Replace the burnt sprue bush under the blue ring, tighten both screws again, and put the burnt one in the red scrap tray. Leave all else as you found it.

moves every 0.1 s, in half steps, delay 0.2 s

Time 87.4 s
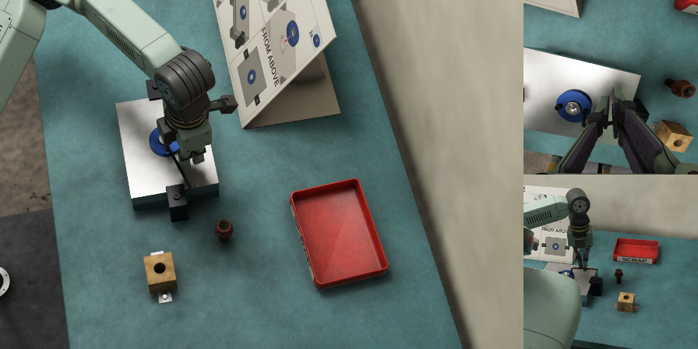C564 R477838424500600501544501410004e417794491

R423500580497488501500
R476500605499490502500
R524500609499490502500e459536523
R573502578501490503500e520520504
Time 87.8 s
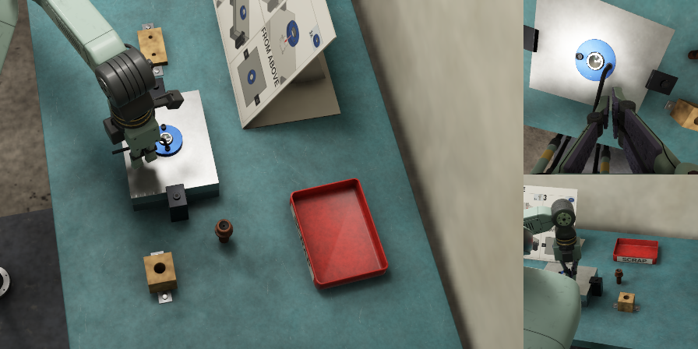C564 R459838435501600500552499414004e396799500

R603502539501490503500
R608500482502488501500
R589500432503488499500
R542500400503490499500
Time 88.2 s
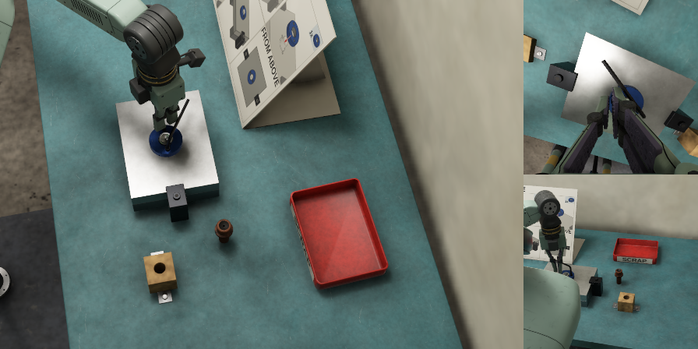C564 R476838448499600499558500419004e407800497

R494500390501490498500
R440498408501490498500
R404498445499490497500e471496511
R393498501499488497500e437520538
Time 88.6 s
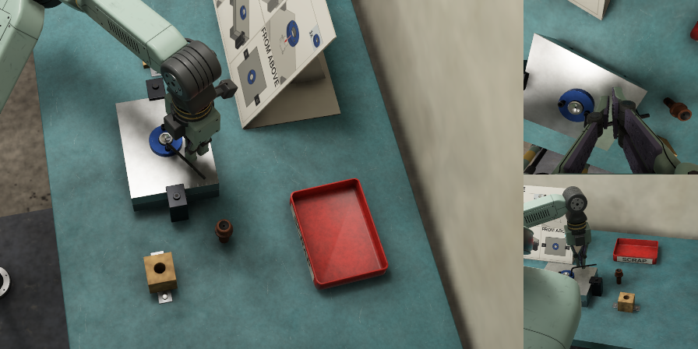C564 R481838427499600500565501424004e417793490

R402500553498488499500
R441500590499490502500
R488500611498490504500
R543500600498490504500
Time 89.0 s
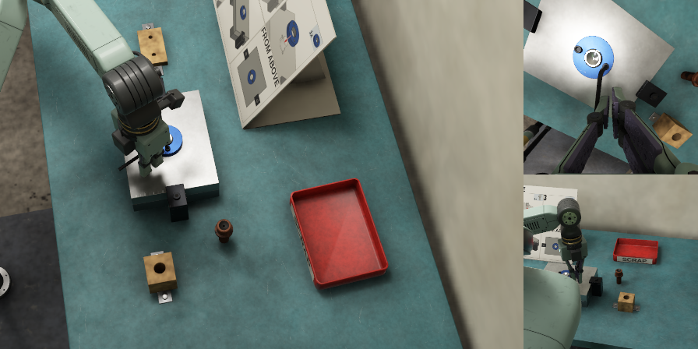C564 R459838434502600500571499430004e400798499

R584502572501490503500
R607502519502488501500e578494477
R607500466503488499500e599484463
R575500419503490499500e598484456
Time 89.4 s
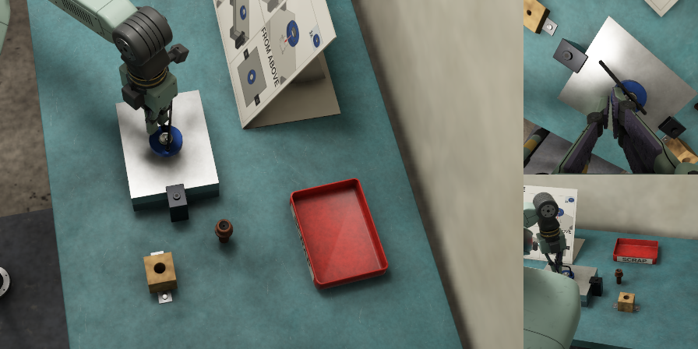C564 R471838449499600499576500435004e404801499

R532500392503490499500e579486459
R474500395501492498500e538482473
R432498416499494497500e498478490
R427498452e478488506
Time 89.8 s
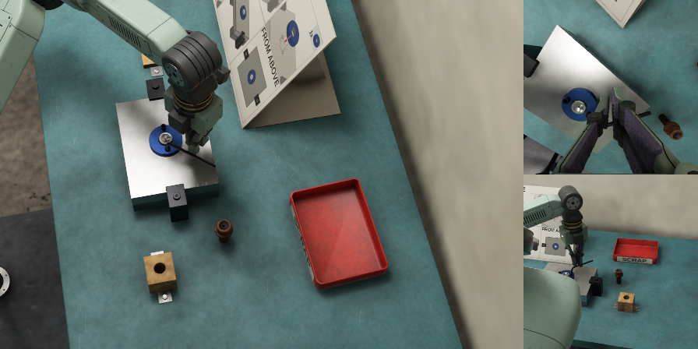C564 R483838430499600500581501442004e420797491

R439500484e473498512
R461500500
R481498503
R503494499
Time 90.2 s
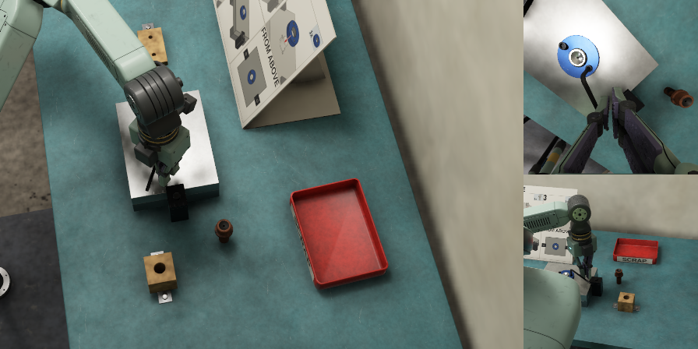C564 R469838422501600500582500443004e415796492

R517488496502500501512
R516472498508500497500
R502462501513500490523
R474474510516500488500
